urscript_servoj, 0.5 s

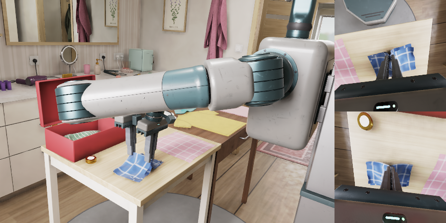R joints 74 -3 -87 77 -102 90 80, 549 151 56, -7 0 -100, 0 -100 0, 3. L joints 77 37 -97 128 69 -85 91, 459 145 57, 7 0 -100, 1 100 0, 10. Torso joints 721. Base. Camera -111 859 534, 55 -78 -30, -80 -59 7
servoj([1.2920, -0.0550, -1.5269, 1.3487, -1.7837, 1.5694, 1.3983]) # right
rq_move(250) # right
servoj([1.3403, 0.6515, -1.6884, 2.2256, 1.1960, -1.4895, 1.5946]) # left
rq_move(236) # left
set_torso([0.721])
set_base([0.000, 0.000, 0.0000])

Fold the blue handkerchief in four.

servoj([1.2936, -0.0536, -1.5251, 1.3491, -1.7809, 1.5722, 1.3977]) # right
rq_move(255) # right
servoj([1.3433, 0.6517, -1.6859, 2.2275, 1.2018, -1.4927, 1.5955]) # left
rq_move(245) # left
set_base([0.000, 0.000, 0.0001])
